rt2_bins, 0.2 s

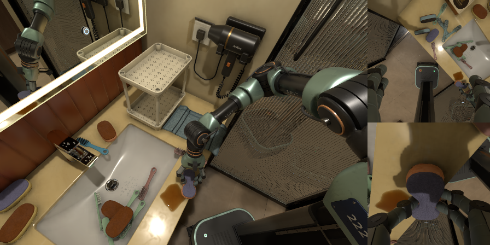R 280 -325 855, 8 39 -92, -97 24 2, 29, tips 0 -25 146, 12 24 147, -12 19 147. L 622 -5 1355, 0 0 -100, 0 -100 0, 126, tips 0 75 145, 12 -74 147, -12 -74 147. Camera 455 -145 1561, -27 -53 -80, -95 29 12

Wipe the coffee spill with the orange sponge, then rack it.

0 126 129 124 129 125 131 226 128 128 128 128 128 127 128 128 128 128 128 128 128 128 128 0 128 128 128 128 128 128 128 128 128
